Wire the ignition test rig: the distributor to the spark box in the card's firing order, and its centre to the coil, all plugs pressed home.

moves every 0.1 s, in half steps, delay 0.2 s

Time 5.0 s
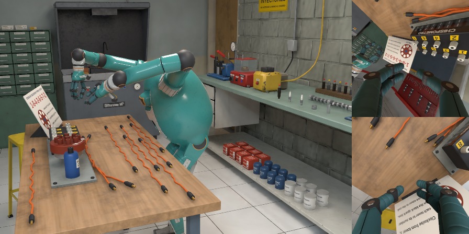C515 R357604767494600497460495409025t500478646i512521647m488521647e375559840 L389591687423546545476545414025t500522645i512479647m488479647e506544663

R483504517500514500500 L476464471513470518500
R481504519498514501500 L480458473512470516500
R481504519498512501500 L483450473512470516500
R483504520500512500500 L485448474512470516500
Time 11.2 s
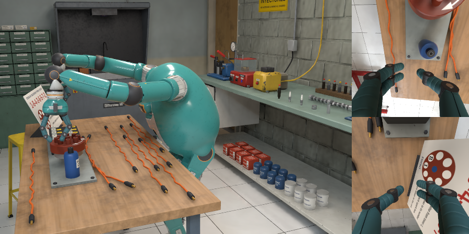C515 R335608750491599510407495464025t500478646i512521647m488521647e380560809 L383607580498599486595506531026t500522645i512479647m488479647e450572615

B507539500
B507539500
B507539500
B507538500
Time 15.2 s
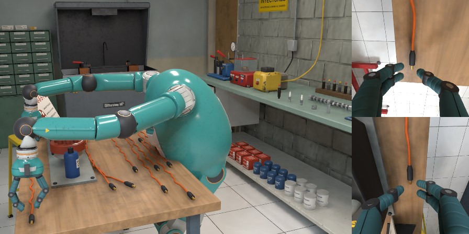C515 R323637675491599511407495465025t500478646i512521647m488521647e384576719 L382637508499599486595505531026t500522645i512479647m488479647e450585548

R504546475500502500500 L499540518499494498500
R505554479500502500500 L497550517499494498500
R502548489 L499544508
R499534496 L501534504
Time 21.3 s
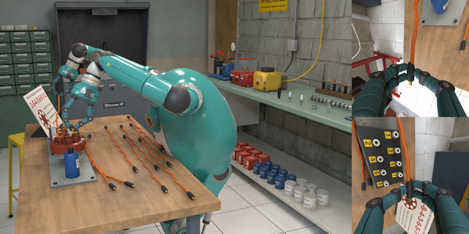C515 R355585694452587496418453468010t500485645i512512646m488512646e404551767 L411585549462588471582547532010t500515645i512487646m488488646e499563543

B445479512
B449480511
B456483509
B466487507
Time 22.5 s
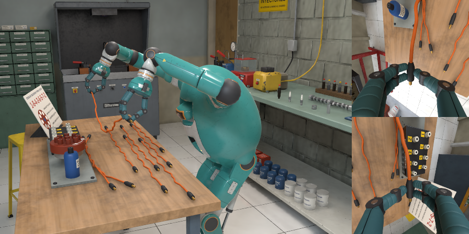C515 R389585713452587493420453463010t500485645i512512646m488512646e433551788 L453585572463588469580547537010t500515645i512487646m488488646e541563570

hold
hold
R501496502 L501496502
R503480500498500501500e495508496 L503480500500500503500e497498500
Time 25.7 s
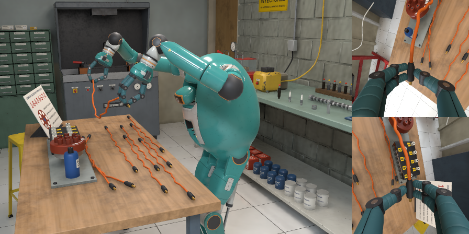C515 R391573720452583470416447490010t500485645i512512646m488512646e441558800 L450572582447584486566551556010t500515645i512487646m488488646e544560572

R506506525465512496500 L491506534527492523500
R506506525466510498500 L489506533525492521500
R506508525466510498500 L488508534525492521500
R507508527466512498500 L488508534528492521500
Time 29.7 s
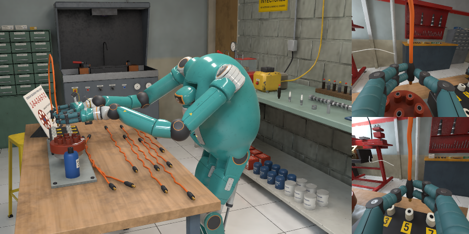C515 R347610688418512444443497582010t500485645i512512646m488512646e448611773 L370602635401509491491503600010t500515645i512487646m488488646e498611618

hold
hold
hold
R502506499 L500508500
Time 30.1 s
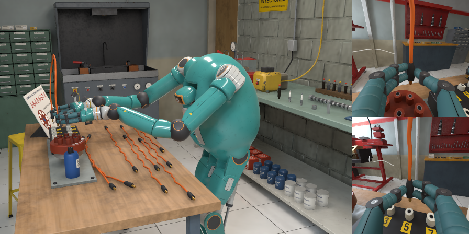C515 R347610688418512444443497582010t500485645i512512646m488512646e448611773 L371602635401509491491503600010t500515645i512487646m488488646e498611618

R500514497 L500514500499500498500
R500520497502500499500 L500522500499500496500
R502518496 L498522501499500496500
R502520496502500499500 L498522501499500496500
R500516497 L500516500499500496500
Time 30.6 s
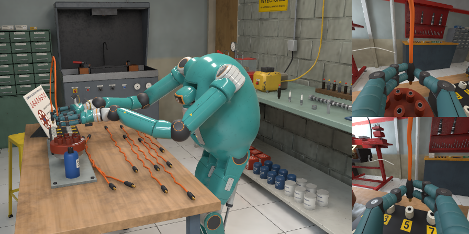C515 R347612688418512444443497582010t500485645i512512646m488512646e448612772 L371605635401511491491503600010t500515645i512487646m488488646e499612618

R499508498 L500508500
hold
L500500500
hold
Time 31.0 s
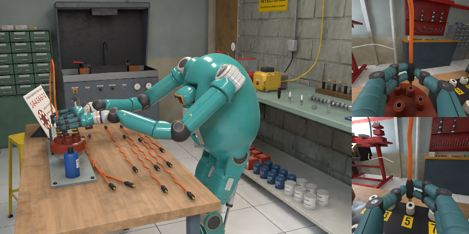C515 R348616687418513444443497582010t500485645i512512646m488512646e449613771 L370608635401513491491504600010t500515645i512487646m488488646e499612619

hold
hold
hold
L500500500
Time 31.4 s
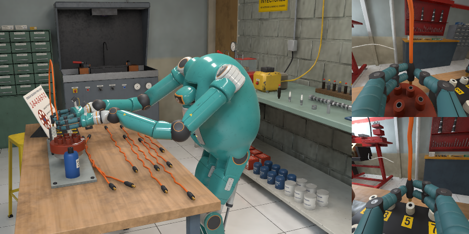C515 R347616687418513444443497582010t500485645i512512646m488512646e449613771 L370608635401513491491504600010t500515645i512487646m488488646e499612619

R501500502
R504504502 L503504500
R505510504501500502500 L506510501501500502500
R502516503 L503514500
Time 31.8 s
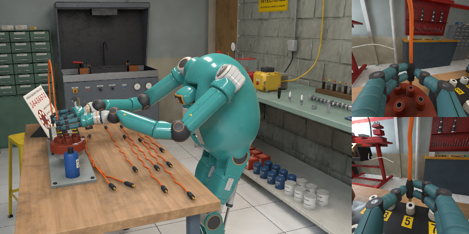C515 R348616687418513444443497582010t500485645i512512646m488512646e449613771 L370608635401513491491504600010t500515645i512487646m488488646e499612619

R499516498 L498516501
R496514495 L496514501
R495514496 L494514499
R496514498 L497514500
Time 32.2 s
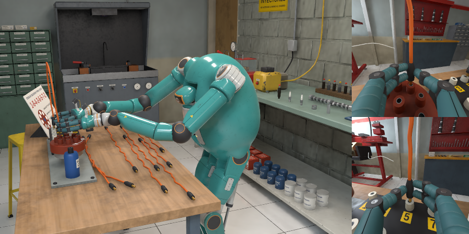C515 R348619687418513444443496582010t500485645i512512646m488512646e450615771 L371611635401513491491503600010t500515645i512487646m488488646e500614620

R500518500 L500518500e501502502
R501518502t500520491i500483492 L500518500t500478489i500518491m500516492
Rt500523489i500480491m500483493 Lt500476487i500520490m500519491
Rt500525487i500478489m500481491 Lt500473485i500522489m500521490
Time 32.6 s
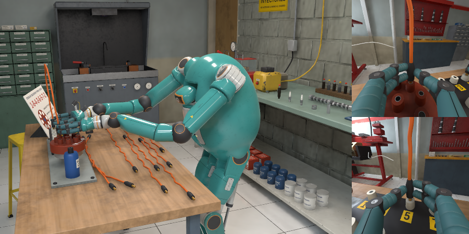C515 R348621687418512444443496582010t500485645i512512646m488512646e451616769 L370613635401512491492503600010t500515645i512487646m488488646e500615621

Rt500526486m500480491 Lm500520490
Ri500477489
Rm500480490 Lt500474486
hold
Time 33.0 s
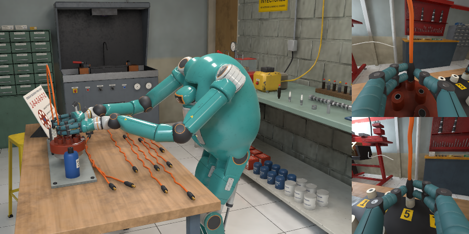C515 R348622687418512444443496582009t500485645i512512646m488512646e451616769 L371614635401512491492503600009t500514645i512488646m488489646e500615621

hold
hold
hold
hold
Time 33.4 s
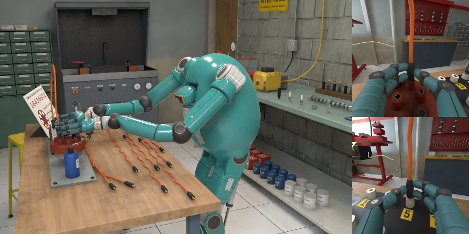C515 R348622687418512444443496582009t500486645i512512646m488511646e451616769 L370614635401512491492503600009t500514645i512488646m488489646e500615621

R497514500 L499514498
R497522500 L499522498
R498526501 L498526497
R498530501502500496500 L496530498
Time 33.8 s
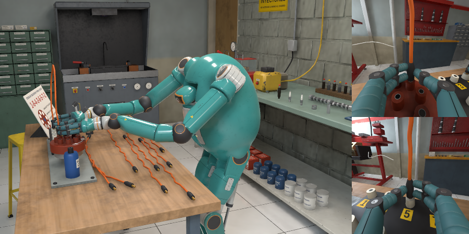C515 R348622687418512444443496582009t500486645i512512646m488511646e452616769 L370614635401512491492504600009t500514645i512488646m488489646e500615621

R497534500 L496534498
R496540501 L496536498
R496542501t500526485i500479490 L496536498
R497538500 L495538496t500473485i500522490m500521490
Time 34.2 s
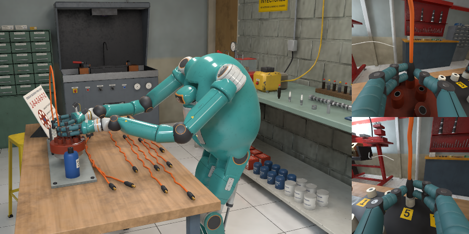C515 R348623687418511443442496582009t500486645i512513646m488512646e452616768 L371616636401511491492504600009t500514645i512488646m488488646e500616623

hold
R497534500 L496534495
R498516501 L498516497
R498496501e490490520 L498498497
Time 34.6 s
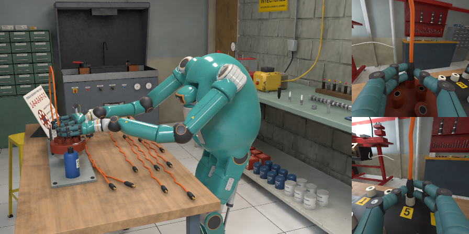C515 R348624687418510443442496582009t500486644i512513646m488512646e452617767 L370616636401510492492504600009t500514645i512487646m488488646e500616624

R498492501 L498494497
hold
R500498500 L499500498
R500504500t500521490i500482492m500484493 L499504498
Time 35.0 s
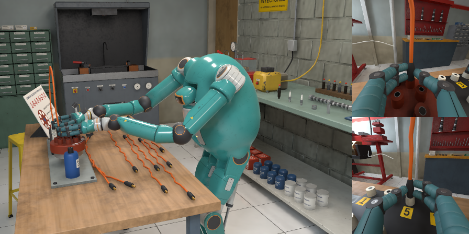C515 R348623687418513444443496582009t500486644i512513646m488512646e451616770 L370616636401513491492503600009t500514645i512488646m488488646e500616621

hold
Rt500523488i500480491m500482492 L499506498
Rt500526485i500478489m500480490
hold
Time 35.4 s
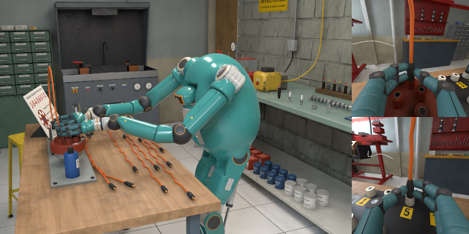C515 R348623687418513444443496582009t500486644i512513646m488512646e451616770 L370616635401513491491504600009t500514645i512488646m488489646e500616622

hold
Rt500520490i500483493m500485493 Lt500479490i500516493m500516493
Rt500507497i500494498m500495498 Lt500493497i500506498m500506498
Rt500499500i500501500m500501500 Lt500501500i500499500m500499500
Rt500498500i500502500m500502500 Lt500502500i500498500m500498500
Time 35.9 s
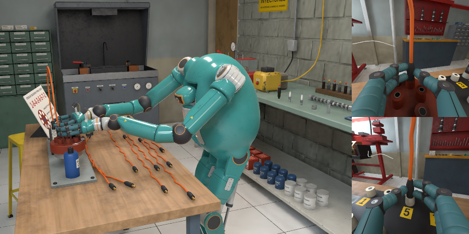C515 R348623687418513444443496582009t500486644i512513646m488512646e451616769 L370616635401513491492503600009t500515645i512488646m488488646e500616622

R500506500t500497500i500503500m500503500 Lt500502500i500497500m500497500
Ri500503500m500503500 Lt500503500i500496500m500496500
Rt500498500
Ri500502500m500503500
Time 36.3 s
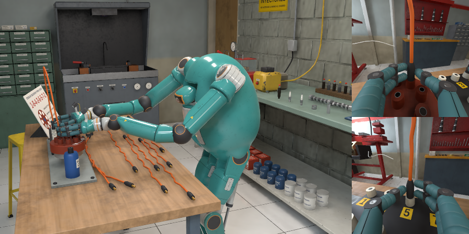C515 R348623687419513443443496582015t500483645i512516647m488515646e451616769 L370616635401513491491503600015t500518645i512485646m488486646e500616622

R504504502t500499500i500502500m500503500 L503500500i500498500m500497500
R516498511t500499501 L520496503
R531492522t500498501 L540492503e529512471
R549488536503498498500 L562488496499502496500i500499500
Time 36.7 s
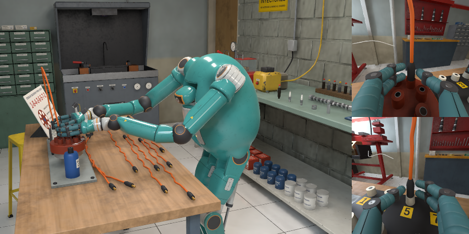C515 R348623687419513444443496582020t500481645i512519647m488518646e451616770 L371616635401513491491503600020t500520645i512482647m488482646e500616622

R561484545509494496500 L577484490496504491500
R559488543518490491500m500501500e497462594 L577490480490510483500
R553494538526488488500e483434592 L572498469487514475500
R546496536529486486500 L567504463486516471500
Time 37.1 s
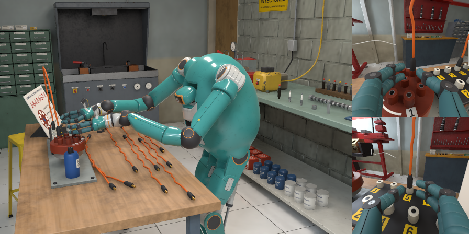C515 R359620695420518442440493580022t500480646i512519647m488519646e455617783 L385613634402517493494506600022t500520645i512481647m488481646e509618612

R545500537531484485500 L566504461486516468500
R545500537531484485500 L566502461486516468500t500501500
R545498537530484483500 L566502461486516468500e538412430
R545498537530486483500 L566504461486516468500
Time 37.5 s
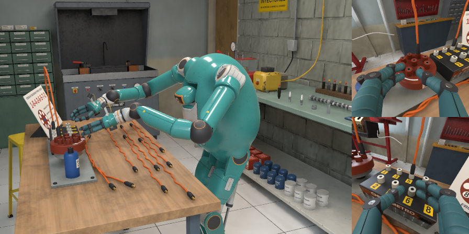C515 R370620704429538440431483571022t500480646i512519647m488520646e451602800 L400614626407538500507516598022t500520645i512481647m488481646e518606593

R545498537531486485500 L565502460485516469500
R546500536533484483500 L565504460485516469500
R542498533531484485500 L562502459486516468500
R529502529531486485500 L551506458487516470500
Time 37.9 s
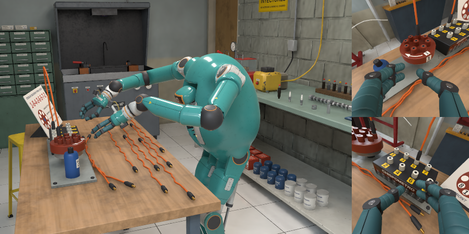C515 R380620712441559444422476558023t500480646i512519647m488520646e450585810 L415615618419558505523524594023t500521645i512481647m488481646e527589580

R515510524531486485500e487456492 L540514453487516470500
R501516519530486483500 L525522447485516469500
R490520517530486483500 L516524444485516469500
R487522512531484485500 L511528444486516468500
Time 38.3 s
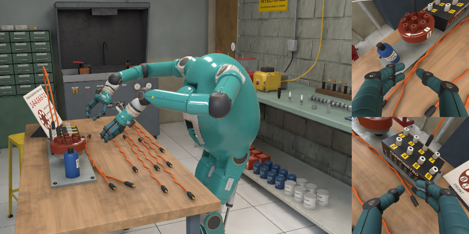C515 R386621718454576454414474543023t500480646i512519647m488520646e448573811 L426617608435576507539526588023t500521645i512481647m488481646e533576575

R487520512531484485500 L508526444486516471500
R487522512531486485500 L510526443486516471500
R487522512531486485500 L511528444485514469500
R487522512529486486500 L511528444485514469500
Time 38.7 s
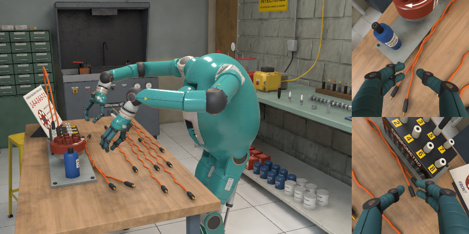C515 R384626722469590469406476526023t500480646i512519647m488520646e443570804 L430624595455589505556524580023t500521645i512481647m488481646e529572576

R487522512529486486500 L511530444486516471500
R487524512531486485500 L511528444484516472500e460492517
R487522512531486485500 L511530444483514470500
R487522512530486487500 L510528443486514471500
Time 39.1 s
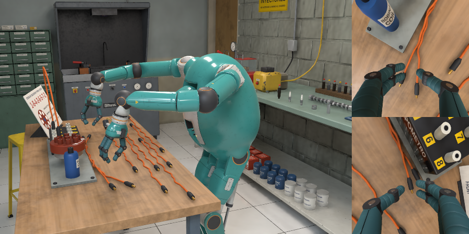C515 R381631725482598488402483511023t500480646i512519647m488520646e438570793 L433630583478597499569517570023t500521645i512481647m488481646e522572578

R488524511529486489500 L510530446486514471500
R490518507523490491500 L507522460488512477500
R492512506517494493500 L505516474491508484500
R496506505509496496500 L504508485
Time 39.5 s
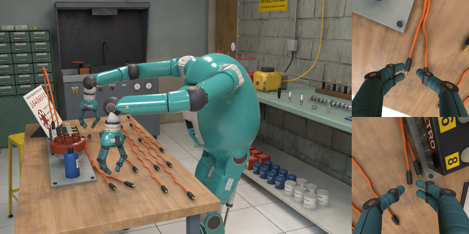C515 R379636728492599508400492497023t500480646i512519647m488520646e434571780 L436636570499599490579507561023t500521645i512481647m488481646e512571583

R501502502
hold
hold
hold
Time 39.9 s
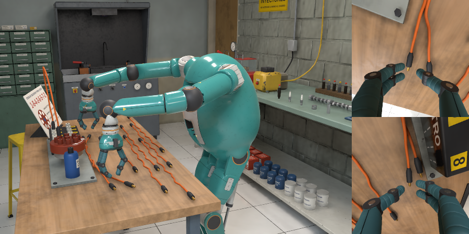C515 R378637729494599513400495494023t500480646i512519647m488520646e433571774 L437637568503599487581505559023t500521645i512481647m488481646e509572586

hold
hold
L499502498
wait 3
R502520493t500498500i500502500m500501500 L495516504499510498500t500501500i500498500m500498500
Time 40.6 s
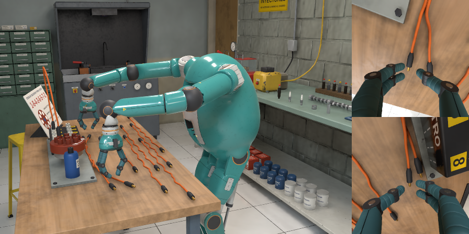C515 R378637728494599513400495494023t500480646i512519647m488520646e433571774 L437638567503599487581505559023t500521645i512481647m488481646e508572586

R506542488498500501500 L490534507499518498500
R507552490 L493542508499516498500
R506544491 L495536504498510501500
R509530496 L498528501
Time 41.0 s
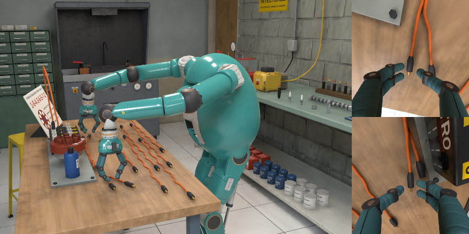C515 R379643727494599513400495494025t500478646i512521647m488520646e433573774 L435642568503599486585505552025t500522645i512479647m488480646e507574587

R512516499 L500520500
R506512501 L502516499
R498514501 L500514500
L500510500
